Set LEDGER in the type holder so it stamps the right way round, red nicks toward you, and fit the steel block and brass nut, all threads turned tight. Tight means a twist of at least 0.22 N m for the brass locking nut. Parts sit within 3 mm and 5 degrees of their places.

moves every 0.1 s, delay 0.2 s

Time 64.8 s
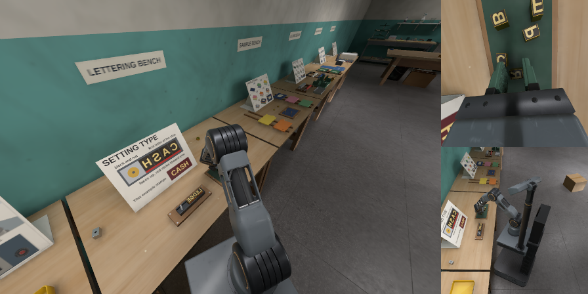C541 R498673399534584542578500437029e501568326

hold
R500500500500501500486
hold
hold
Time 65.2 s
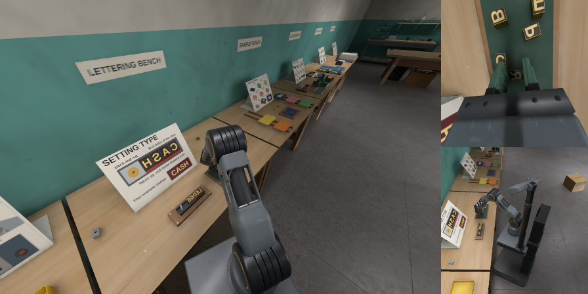C541 R498675399534584542578500437029e501569327

hold
hold
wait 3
R500491500
R499481500
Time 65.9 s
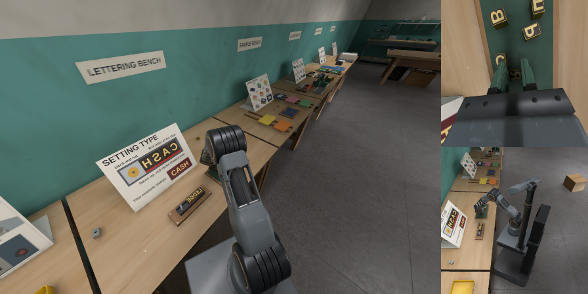C541 R498675399534584542577500436025e500569327

R498472498
R497468497500499500500
R495476496498494500500
R493486494495488500500
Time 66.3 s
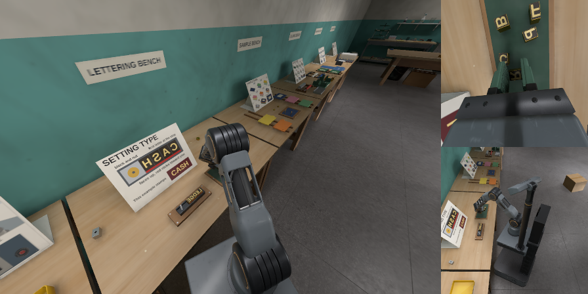C541 R498667399534584542577500437025e502565323

R492494492494485500500
R491496491493484500500
R489497490493483501500
R489498489493483501500
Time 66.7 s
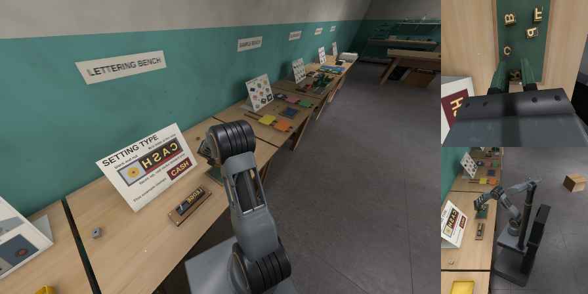C541 R495660396528586542586496449025e503559318

R489498488493483500500
R488499488492482500500
R488499489493483500500
R489499488493483501500
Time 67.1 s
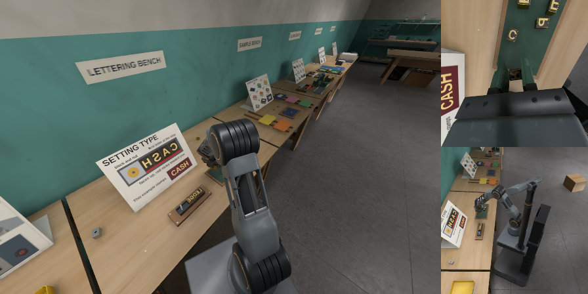C541 R490659391517591538596493474025e504557314

R490499488493483501500
R490499488493483500500
R489499487493482501500
R488499487494482503500
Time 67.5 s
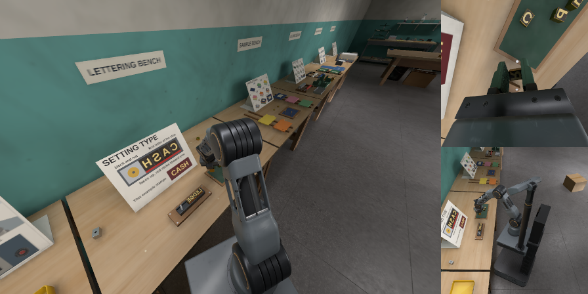C541 R485659386507595531600492501025e505555312

R489498487495483504500
R489498487495483504500
R489499487495482504500
R490500487495482504500
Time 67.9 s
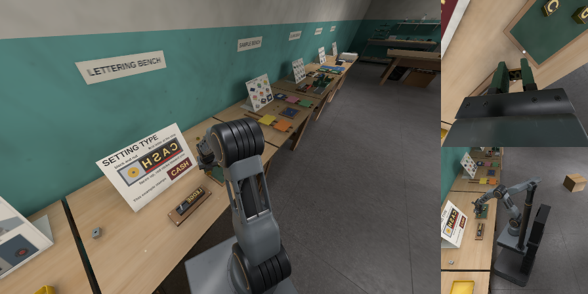C541 R480658380497597523596496528025e506554310

R490499486495482504500
R490499486495483504500
R490499486495483504500
R490499487495482504500
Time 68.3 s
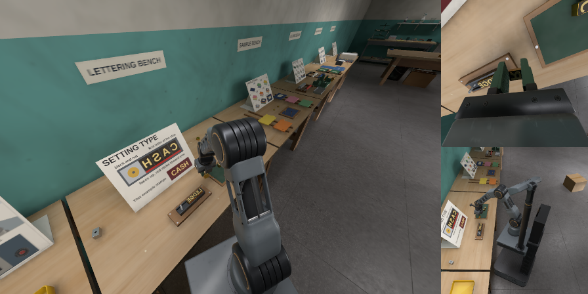C541 R475658374486598513584505553025e506553309

R490499487496482504500
R490499486497483505500
R491499486498482506500
R491499487499482506500
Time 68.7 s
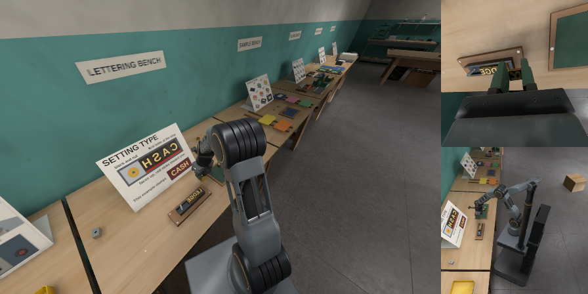C541 R470658368478598502567514573025e506553309

R491500486499483506500
R491500486499483506500
R491499486500483507500
R491499486500482507500
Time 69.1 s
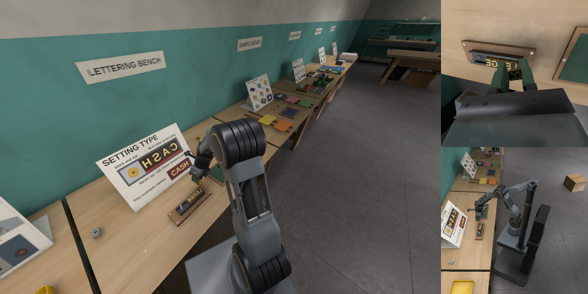C541 R466658362470595492543520588025e506553309

R492499486499482506500
R492500486499483506500
R492500486500483506500
R493500486500482506500
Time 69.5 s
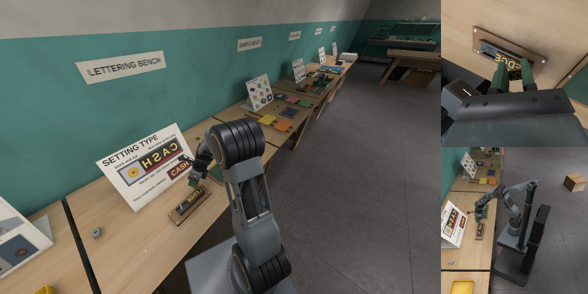C541 R463657356465592484519523595025e505553309

R493501487501483506500
R493501487503483506500
R494500487504483506500
R494500487503483507500
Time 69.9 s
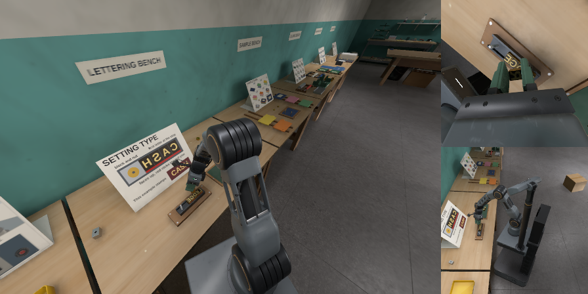C541 R459658349462589474487523596025e503553309

R494500488503483507500
R494501487503483506500
R494501487503483506500
R494501487503483506500
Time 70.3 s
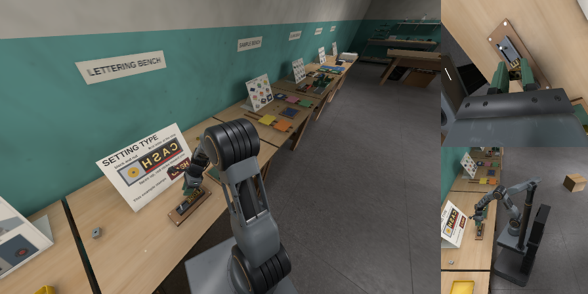C541 R456658344461586468460515590025e502553308

R495501489504484506500
R495502490504484506500
R496503492503486505500
R497504494502489504500
